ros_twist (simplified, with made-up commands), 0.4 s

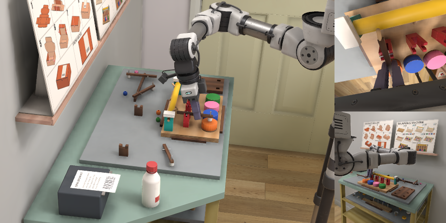R 560 234 76, -26 -5 -96, 18 -98 0, 9. Base. Camera 226 1707 953, 24 -83 -50, -95 -31 4

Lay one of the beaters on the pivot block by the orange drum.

twist: {linear: {x: 0.001, y: 0.001, z: -0.008}, angular: {x: 0.01, y: 0.00, z: 0.00}}
gripper: {position: 0.024}
cmd_vel: {linear: {x: 0.000, y: 0.000}, angular: {z: 0.000}}
